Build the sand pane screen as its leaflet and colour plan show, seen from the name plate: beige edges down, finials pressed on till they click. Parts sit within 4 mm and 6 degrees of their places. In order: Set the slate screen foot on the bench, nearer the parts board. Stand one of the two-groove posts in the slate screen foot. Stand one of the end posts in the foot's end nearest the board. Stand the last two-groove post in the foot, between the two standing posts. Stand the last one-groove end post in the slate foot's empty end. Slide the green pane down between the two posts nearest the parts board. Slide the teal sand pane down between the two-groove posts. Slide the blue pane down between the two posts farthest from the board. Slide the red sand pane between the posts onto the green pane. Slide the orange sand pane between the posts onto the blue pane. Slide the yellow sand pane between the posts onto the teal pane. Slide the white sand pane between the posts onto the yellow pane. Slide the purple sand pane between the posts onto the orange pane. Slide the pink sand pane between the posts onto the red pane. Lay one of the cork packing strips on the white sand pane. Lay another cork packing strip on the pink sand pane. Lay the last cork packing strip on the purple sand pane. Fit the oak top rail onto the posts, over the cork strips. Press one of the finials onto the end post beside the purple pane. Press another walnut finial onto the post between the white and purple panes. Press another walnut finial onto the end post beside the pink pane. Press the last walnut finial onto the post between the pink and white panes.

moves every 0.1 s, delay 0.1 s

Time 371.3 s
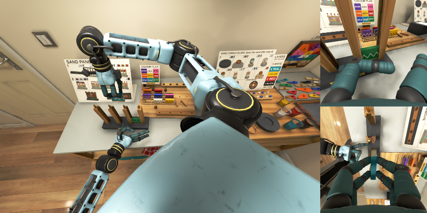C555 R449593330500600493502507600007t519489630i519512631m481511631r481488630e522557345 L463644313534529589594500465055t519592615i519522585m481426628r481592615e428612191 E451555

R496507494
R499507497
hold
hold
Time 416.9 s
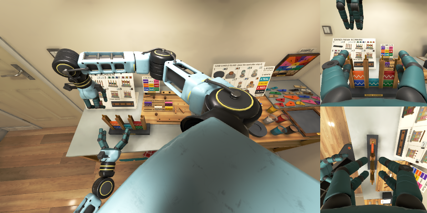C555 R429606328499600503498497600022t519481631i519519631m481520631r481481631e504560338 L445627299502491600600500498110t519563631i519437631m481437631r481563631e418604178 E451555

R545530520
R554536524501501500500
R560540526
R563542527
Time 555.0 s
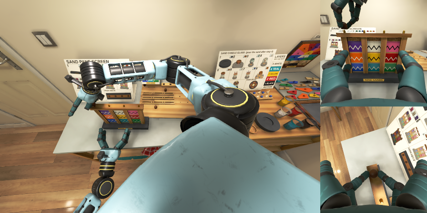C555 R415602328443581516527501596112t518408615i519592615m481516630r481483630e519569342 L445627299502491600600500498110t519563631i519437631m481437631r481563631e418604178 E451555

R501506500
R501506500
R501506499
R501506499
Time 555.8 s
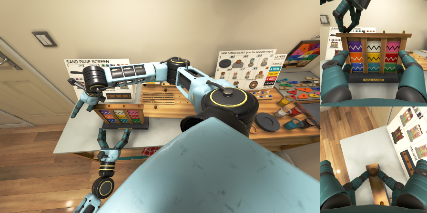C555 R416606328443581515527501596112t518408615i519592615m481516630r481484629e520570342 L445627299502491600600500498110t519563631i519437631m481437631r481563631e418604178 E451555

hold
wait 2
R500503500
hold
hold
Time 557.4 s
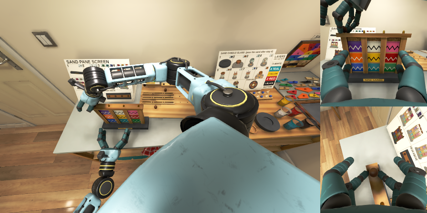C555 R415606328443581516527500596083t518451631i519550631m481516630r481480631e519570342 L445627299502491600600500498110t519563631i519437631m481437631r481563631e418604178 E451555

Rt500511500i500488500m500503501
Rt500512500i500488500
Rt500512500i500488500
Rt500512500i500488500
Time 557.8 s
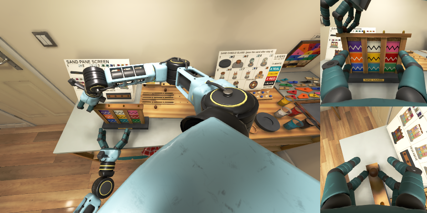C555 R415606328444581516527500596055t518465631i519536631m481517630r481479631e519570342 L445627299502491600600500499110t519563631i519437631m481437631r481563631e418604178 E451555

R501502500t500500499i500499500m500501501r500503500
Rt500500499i500497499m500495499r500508498
Rt500503500i500495500m500508502r500496500
Rm500511502r500493500
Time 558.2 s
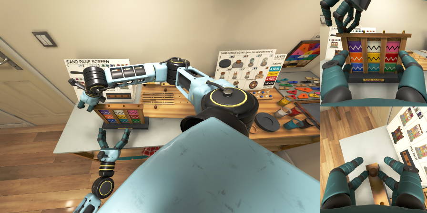C555 R415606328443581516527500596044t518470631i519530631m481516629r481482631e519570342 L445627299502491600600500498110t519563631i519437631m481437631r481563631e418604178 E451555

Rm500512502r500491500
R500499499m500511502r500495500
R500493499m500510501r500499500
R500487500m500509502
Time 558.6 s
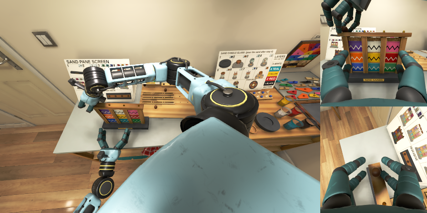C555 R415606328444581516527500596033t518475631i519525631m481524631r481474631e519570342 L445627299502491600600500498110t519563631i519437631m481437631r481563631e418604178 E451555

R500482500500500500500m500503501
R500481500m500497500r500501500
R500484499m500495499
R500489499m500495499
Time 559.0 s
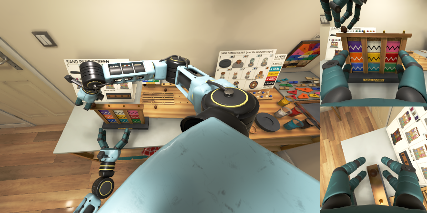C555 R415601328444581516527500596033t518475631i519525631m481529632r481475631e519569342 L445627299502491600600500498110t519563631i519437631m481437631r481563631e418604178 E451555

hold
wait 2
R501499499
hold
hold
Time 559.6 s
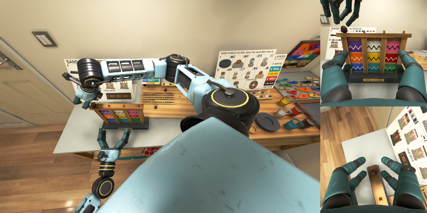C555 R415599328444581516527500596033t518475631i519525631m481525631r481475631e518567342 L445627299502491600600500498110t519563631i519437631m481437631r481563631e418604178 E451555

R501499500t500505500i500495500m500495500r500504500
R501497500
R501496500t500505500i500495500m500495500r500504500
Rt500505500i500495500m500495500r500504500
R501498499t500505500i500495500m500495500r500504500
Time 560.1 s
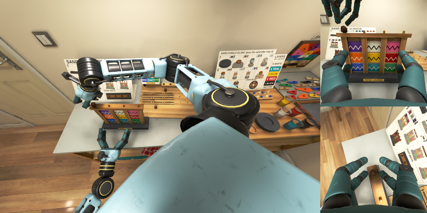C555 R415599328444581516527500596023t518480631i519520631m481520631r481479631e518567342 L445627299502491600600500498110t519563631i519437631m481437631r481563631e418604178 E451555

Rt500505500i500495500m500495500r500504500
R501501499t500505500i500495500m500495500r500504500
R501503499t500505500i500495500m500495500r500504500
R501505499t500505500i500495500m500495500r500504500
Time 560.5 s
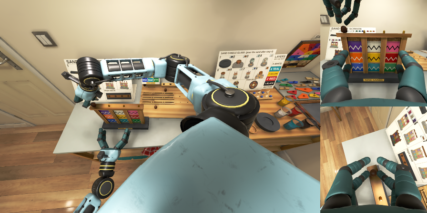C555 R415599328444581516527500596011t518487631i519514631m481514631r481483631e518567342 L445627299502491600600500498110t519563631i519437631m481437631r481563631e418604178 E451555

R501506499t500505500i500495500m500495500r500504500
R501506499t500505500i500495500m500495500r500504500
R501506499t500505500i500495500m500495500r500504500
Rt500504500i500495500m500495500r500499500
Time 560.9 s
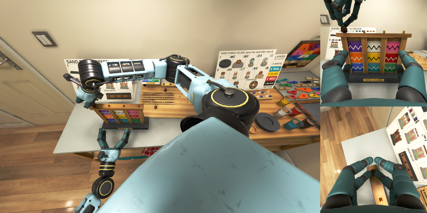C555 R415601328444581516527500596000t518493631i519509631m481509631r481488631e518568342 L445627299502491600600500498110t519563631i519437631m481437631r481563631e418604178 E451555

R501503499t500502499i500497498m500497499r500502499
Rt500505497i500492496m500493497r500507497
Rr500508497
Rt500506497i500491496m500493496r500509497
Rt500505498m500493497
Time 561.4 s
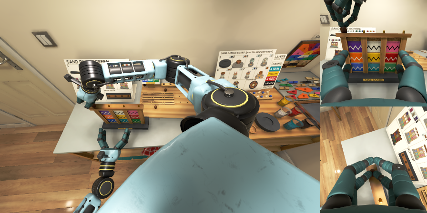C555 R415601328444581516527500596000t518495631i519507631m481507630r481489630e518568342 L445627299502491600600500498110t519563631i519437631m481437631r481563631e418604178 E451555

hold
R501500499
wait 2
R500500500
Rt500504498i500493497m500493497r500507498
R500501500t500497500i500500499m500501499r500500499
Rt500487500i500511500m500512500r500491500
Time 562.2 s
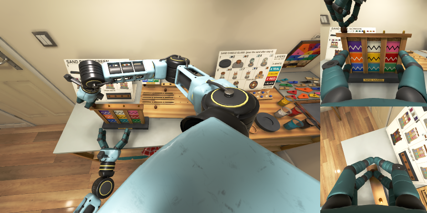C555 R415601328444581516527500596000t518495631i519507631m481507631r481490630e518568342 L445627299502491600600500498110t519563631i519437631m481437631r481563631e418604178 E451555

R500502499t500482501i500517501m500517501r500486501
Rt500485500i500516501m500518501r500485501
Rr500491501
R501499499m500504500r500496500
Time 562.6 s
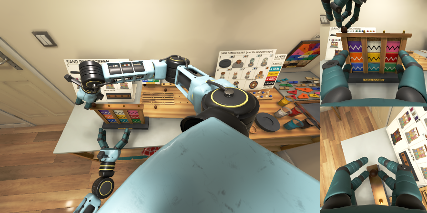C555 R415602328444581516527500596025t518479631i519520631m481521631r481479631e519568342 L445627299501491600600500499110t519563631i519437631m481437631r481563631e418604178 E451555

Rt500499500
R502497500
R506493503
R513488508500501500500
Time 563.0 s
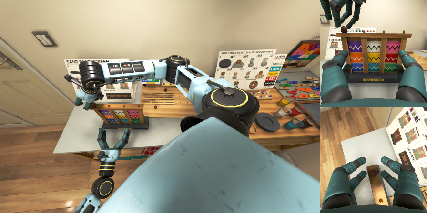C555 R415601328444581516527500596032t518476631i519524631m481525631r481475631e519568342 L445627299501491600600500499110t519563631i519437631m481437631r481563631e418604178 E451555

R524482515500502500500
R535479523500504500500
R548483533500509500500
R558493540500513499500
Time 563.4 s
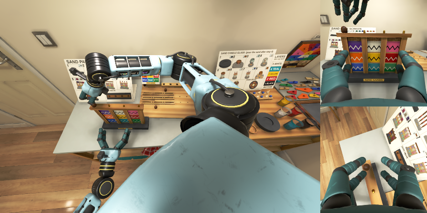C555 R423596334444581517530500595032t518476631i519524631m481525631r481475631e525566344 L445627299502491600600500498110t519563631i519437631m481437631r481563631e418604178 E451555

R563506544500518499500
R564519544500521499500
R563529543500523499500
R562536542500524499500
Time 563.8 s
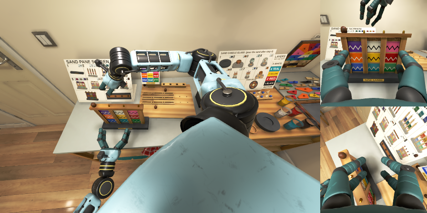C555 R442598347448581527547501588032t518476631i519524631m481525631r481475631e542564345 L445627299502491600600500498110t519563631i519437631m481437631r481563631e418604178 E451555

R561539541500524499500
R560541540500524500500
R559540540500524500500
R559540540501524499500
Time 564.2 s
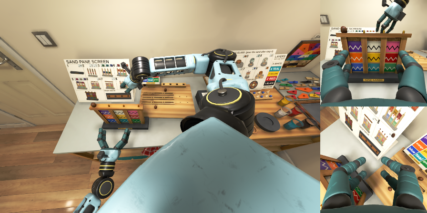C555 R461611361457581539568501573032t518476631i519524631m481525631r481475631e559562342 L445627299502491600600500498110t519563631i519437631m481437631r481563631e418604178 E451555

R559540541501524499500
R559541541501524499500
R559540541500524499500
R559540541500524499500
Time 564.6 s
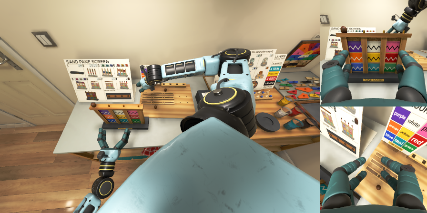C555 R479624375469581549585500553032t518476631i519524631m481525631r481475631e569559338 L445627299502491600600500498110t519563631i519437631m481437631r481563631e418604178 E451555

R559540541501523499500
R558540539501520500500
R555539537501516500500
R549536532501511500500
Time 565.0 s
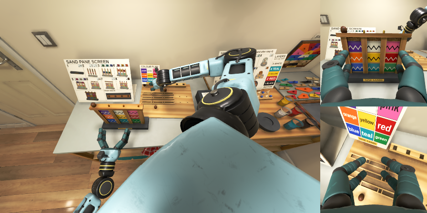C555 R498637388482581555595500531032t518476631i519524631m481525631r481475631e573558336 L445627299502492600600500498110t519563631i519437631m481437631r481563631e418604178 E451555

R539529526
R529522519
R520515513
R514510508
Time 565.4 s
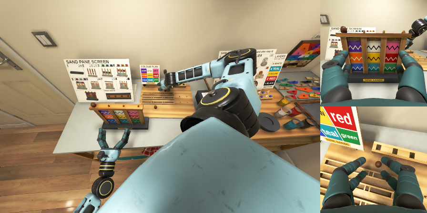C555 R510646396486581557597500524032t518476631i519524631m481525631r481475631e574558335 L445627299502492600600500498110t519563631i519437631m481437631r481563631e417604178 E451555

R509506505
R505504503
hold
hold
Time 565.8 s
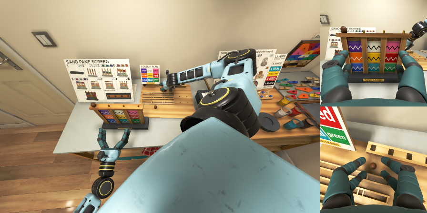C555 R513649398486581557597500524032t518476631i519524631m481525631r481475631e574559335 L445627299502491600600500498110t519563631i519437631m481437631r481563631e417604178 E451555

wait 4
R500498498
hold
hold
R499499498
hold
hold
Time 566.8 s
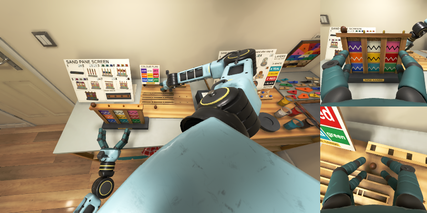C555 R513649398486581557597500524032t518476631i519524631m481525631r481475631e574559335 L445627299502491600600500498110t519563631i519437631m481437631r481563631e417604178 E451555

R500499499
hold
R499502501
R497506504
R496512508
R496516511
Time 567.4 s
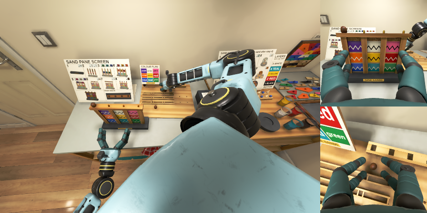C555 R513650399486581557597500524032t518476631i519524631m481525631r481475631e573560335 L445627299502491600600500499110t519563631i519437631m481437631r481563631e417604178 E451555

R497516511
R498512509
R499507505
hold
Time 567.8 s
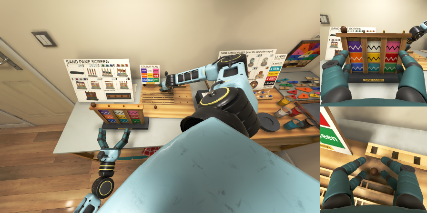C555 R512655402486581557597500524032t518476631i519524631m481525631r481475631e570564336 L445627299501492600600500499110t519563631i519437631m481437631r481563631e418604178 E451555

hold
hold
Rt500502500i500497500m500497500r500502500
R500499499t500505500i500494500m500495500r500504500
Rm500495500r500504500
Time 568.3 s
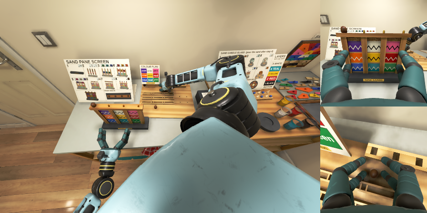C555 R511656403486581557597500524032t518476631i519524631m481524631r481475631e570565336 L445627299502491600600500499110t519563631i519437631m481437631r481563631e417604178 E451555

Rt500505500i500494500m500495500r500504500
Rt500505500i500494500m500495500r500504500
Rt500505500i500494500m500495500r500504500
Rt500505500i500494500m500495500r500504500
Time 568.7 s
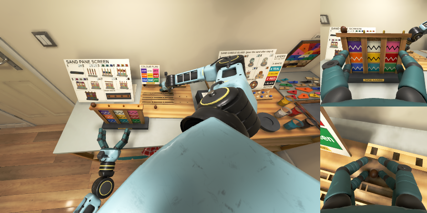C555 R511656403486581557597500524019t518482631i519517631m481518631r481480631e569565336 L445627299502491600600500499110t519563631i519437631m481437631r481563631e417604178 E451555

Rt500505500i500494500m500497500r500501500
Rt500505500i500494500m500500499r500499500
Rt500505500i500494499m500500499
Rt500505500i500494500
